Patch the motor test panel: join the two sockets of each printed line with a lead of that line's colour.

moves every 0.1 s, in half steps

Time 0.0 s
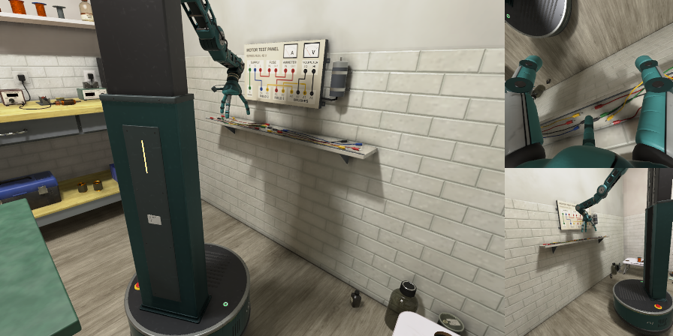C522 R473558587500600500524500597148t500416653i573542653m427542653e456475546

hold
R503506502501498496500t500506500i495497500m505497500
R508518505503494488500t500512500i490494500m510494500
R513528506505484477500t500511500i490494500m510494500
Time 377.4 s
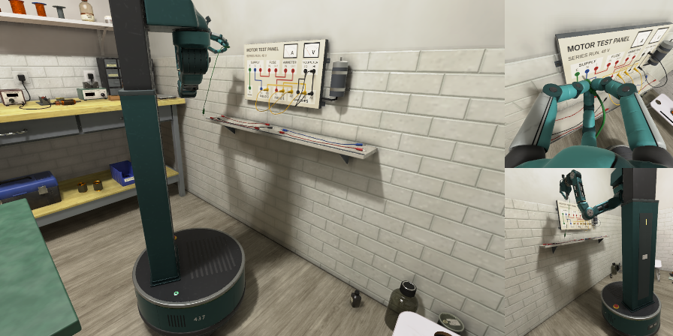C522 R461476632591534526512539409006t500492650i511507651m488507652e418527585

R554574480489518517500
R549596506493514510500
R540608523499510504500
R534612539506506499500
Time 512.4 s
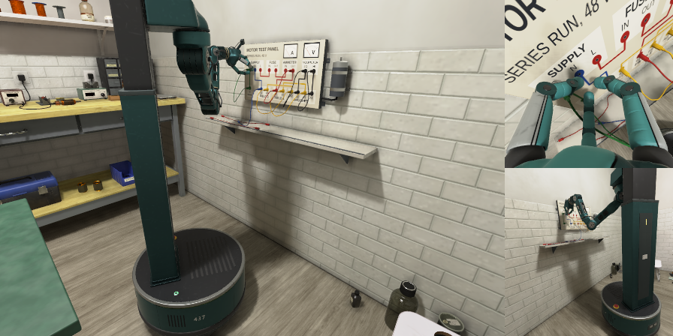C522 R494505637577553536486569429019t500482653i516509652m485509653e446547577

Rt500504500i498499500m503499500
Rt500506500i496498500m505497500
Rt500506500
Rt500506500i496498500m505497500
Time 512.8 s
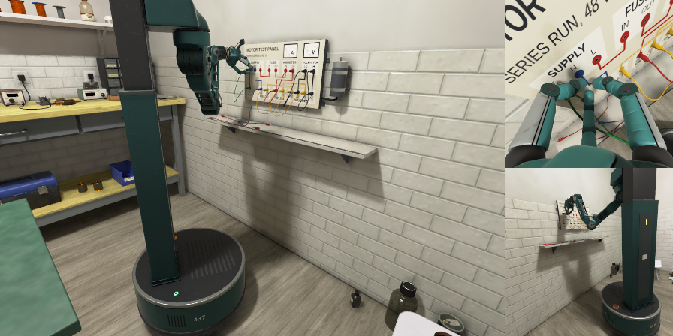C522 R494505637577553536486569429011t500487653i513507652m488507653e446547577

Rt500506500i496498500m505497500
Rt500506500i496498500m505497500
Rt500506500i496498500m505497500
Rt500506499i496497500m506497499
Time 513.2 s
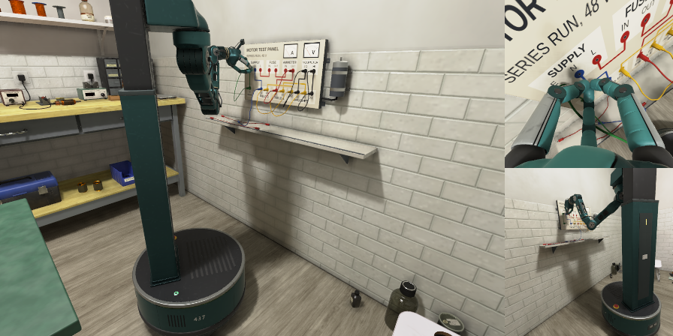C522 R494505637577553536486569429001t500493653i509505653m492505653e446547577

R503500499t500507499i495497500m507496499
R503498502i494497499m507496498
R506498506i493496499
R509498508t500507497i495497498
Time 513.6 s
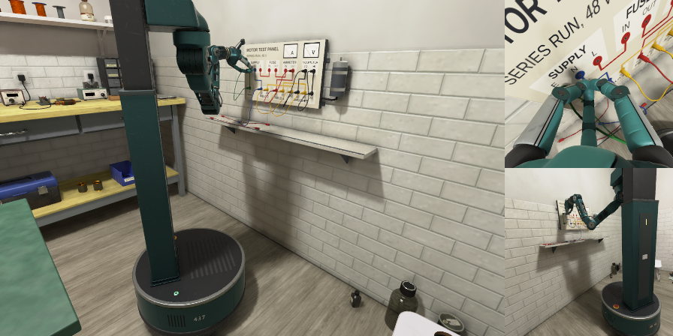C522 R495505638577553536486569429000t500494656i508504655m493504656e447547578

R512500510t500513493i487493492m515491491
R512500510t500522486i476486482m527485481
R511502509t500531479i467481471m536479468
R507500507t500532478i466480469m537479466
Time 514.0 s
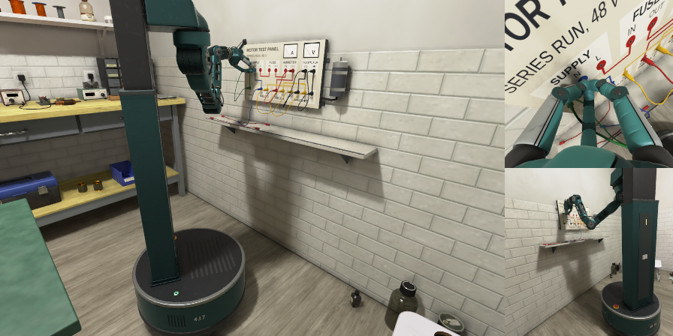C522 R497505640577553536486569429000t500495655i506503654m494503655e448546578

Rm537479466
hold
R500500500t500531478
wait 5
R499498502
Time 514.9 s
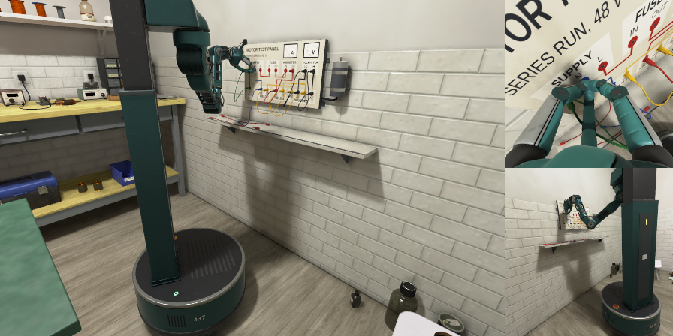C522 R498505640577553536486569429000t500495655i506503654m494503655e448546578

R499494502
hold
hold
hold
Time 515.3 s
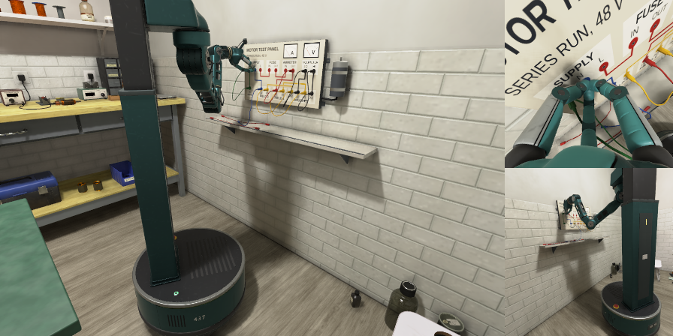C522 R497504640577553536486569429000t500495655i506503654m494503655e448545579

hold
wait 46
Ri467481470m536479467
R498500499t500521485i476486479m527485477
Rt500499496i495497492m506496491
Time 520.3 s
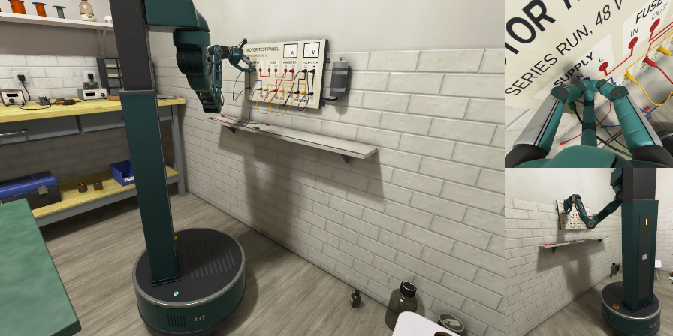C522 R497504640577553536486569429000t500494654i506503653m494503654e448545578

R498500499t500489498i509505499m491505497
R498498499t500488499i510506500m490506499
R496496499m490506501
R496494499m492505501
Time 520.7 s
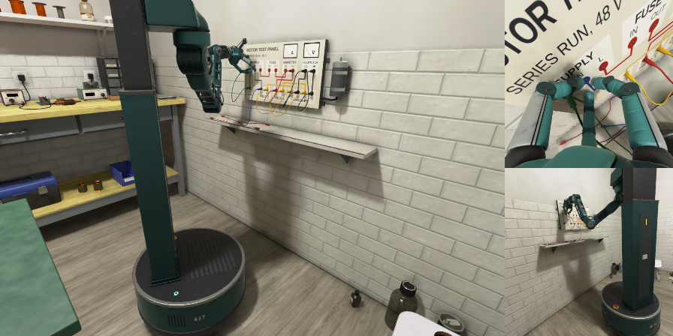C522 R497504640577553536486569429017t500483652i514508652m486508652e448545579

R494494498
R491492496m496502500
R486490493m498501501
R483490489501500498500t500496500i503502500m496502500
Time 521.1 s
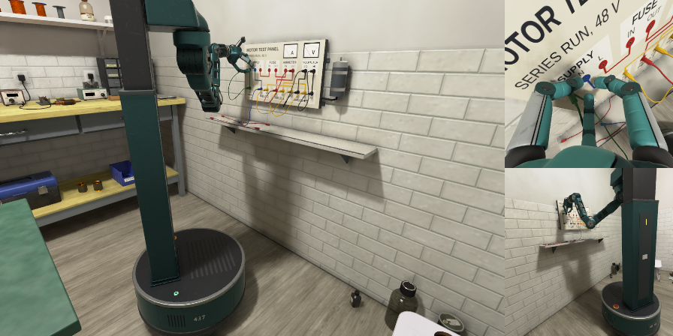C522 R494502639577553536486569429023t500481652i516509652m481511653e447544579

R483492472501498491500t500491500i508505500m491505500
R484496451500494481500t500486500i512507500m488507500
R491512430499492468500m492504500
R500532416498490456500m497502500
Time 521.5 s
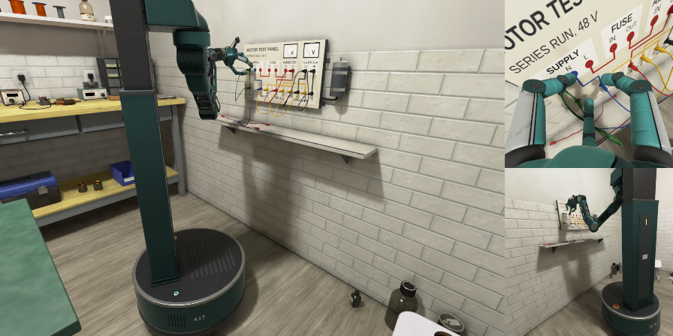C522 R492503628583538540502570429049t500467652i527516652m471517652e444552573

R504558417494488446500
R504580424489486443500
R492596435484482444500
R481604445481478449500
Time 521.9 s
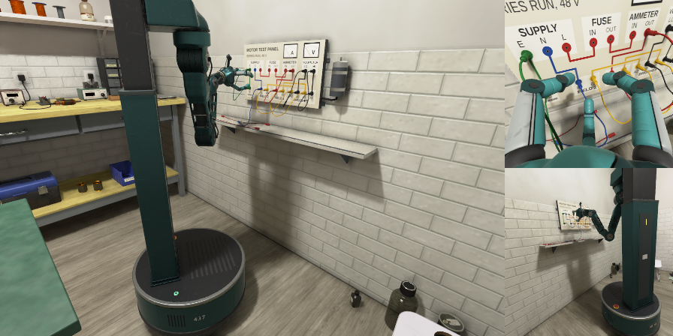C522 R491519613587507549538555426050t500467652i529517652m471517652e445576537

R473610454476476460500
R471612460469476470500
R478612464463478480500
R486614467458482487500
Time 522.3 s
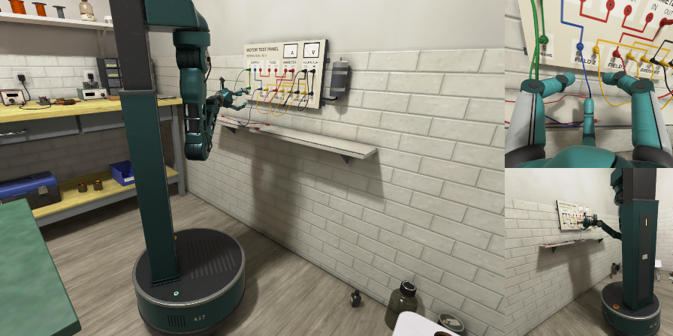C522 R486540605579502561558531425050t500467652i529517652m471517652e442581502

R496610466456482490500
R500604467454482494500
R500580471463482495500
R495556478473484497500
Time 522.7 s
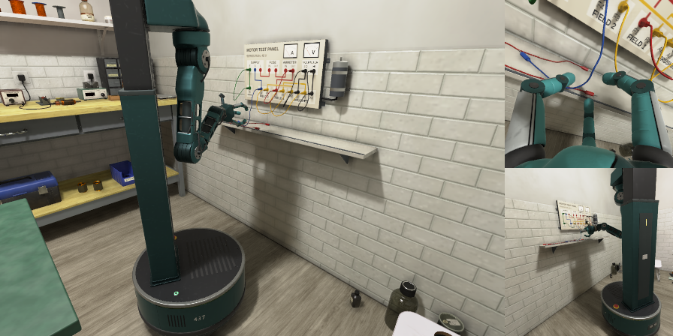C522 R485563598570518569570503428050t500467652i529517652m471517652e436578489

R497530486
R498508496496496499500
R500500500
hold
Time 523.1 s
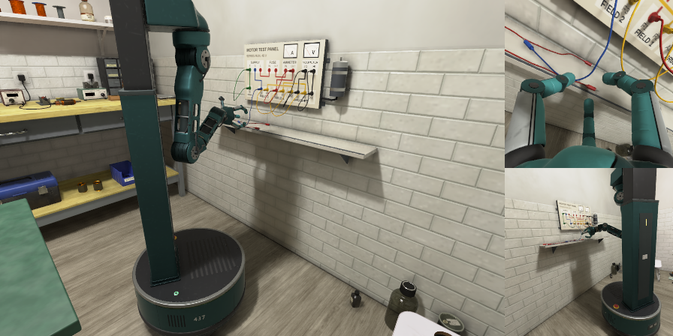C522 R485565597568521570572500430050t500467652i529517652m471517652e434578488

hold
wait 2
R511502509
R524506518
R536508528
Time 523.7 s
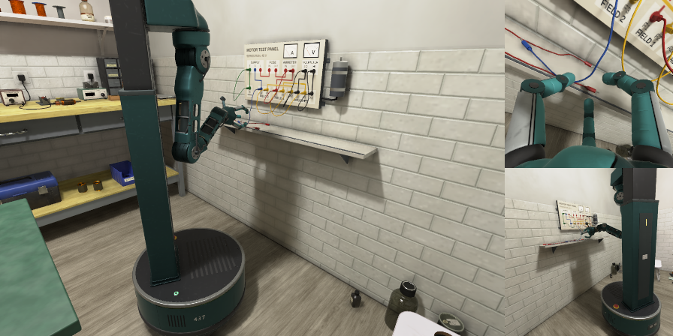C522 R487566599568521570572500430050t500467652i529517652m471517652e434579490

R541510536
R541510539
R540510538
R535510535
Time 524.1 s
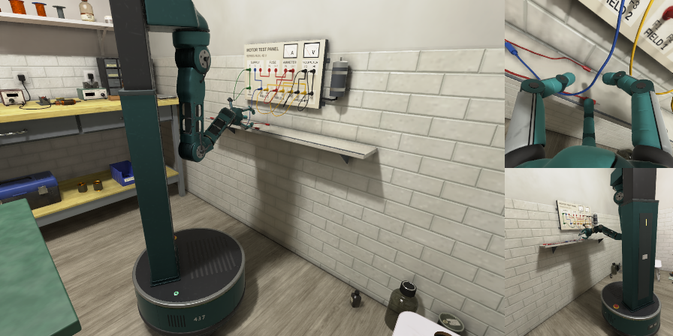C522 R496568607568521570572500430050t500467652i529517652m471517652e438580501

R529510529
R517506518
hold
hold
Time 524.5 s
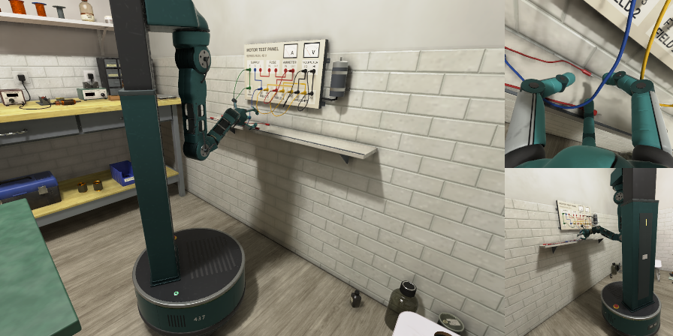C522 R500569611568521570572500430050t500467652i529517652m471517652e441581505

Rt500503500i498499500m502499500
Rt500505500i496498500m504498500
Rt500505500m504498500
Rt500505500i496498500m504498500
